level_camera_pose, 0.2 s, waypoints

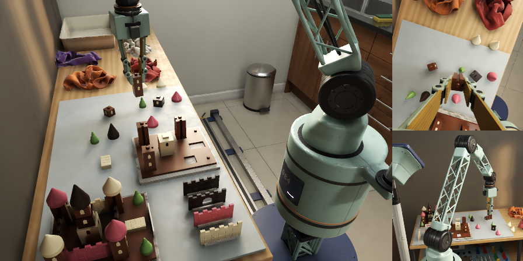R -229 512 1036, -1 100 1, 90 1 44, 32. Base. Camera 1454, 0 60 80, 100 0 0
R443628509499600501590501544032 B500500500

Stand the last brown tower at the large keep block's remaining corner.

R451625496500600500578500563029
